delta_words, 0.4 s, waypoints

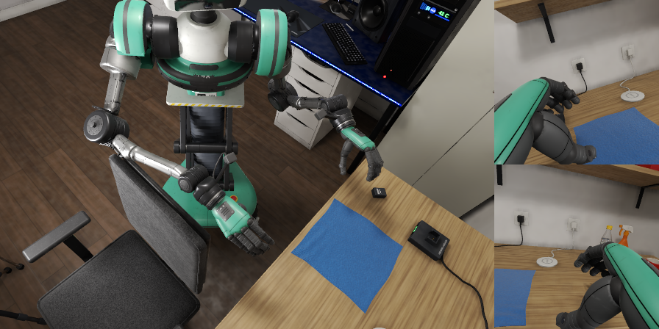R 101 736 306, 69 71 -15, 33 -49 -81, 74, tips 15 2 124, 21 91 126, 4 91 125, -12 92 122, -27 93 108. L 388 719 493, 3 75 -67, -65 52 55, 67, tips 15 -6 125, 21 -88 126, 4 -89 125, -12 -89 122, -27 -86 110. Camera 1758, 7 82 57, 100 -9 0

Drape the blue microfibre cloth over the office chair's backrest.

R right 124 down 82 away 22 tipnear 16 ccw 12 tipleft 18 open 1t500500500i500500500m500500500r500500500l500500500 L left 12 down 89 near 5 tipaway 12 ccw 5 tipright 14 open 1t500500500i500500500m500500500r500500500l499497499
